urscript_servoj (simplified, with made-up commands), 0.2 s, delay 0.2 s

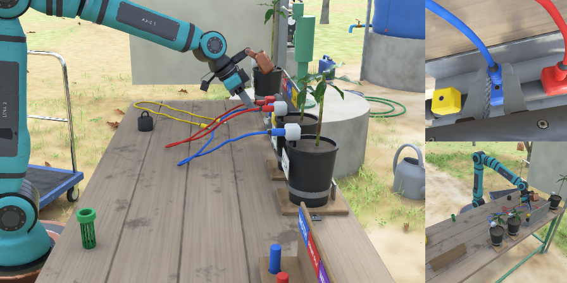R joints -16 2 110 -16 35 26, 763 158 84, 57 -1 -82, 1 100 0, 14. Camera 613 -1231 495, 2 94 -35, 100 -2 -1
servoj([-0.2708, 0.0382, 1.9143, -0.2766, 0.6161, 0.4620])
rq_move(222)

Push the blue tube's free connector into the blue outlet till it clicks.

servoj([-0.2512, 0.0695, 1.8781, -0.2565, 0.6161, 0.4302])
rq_move(255)
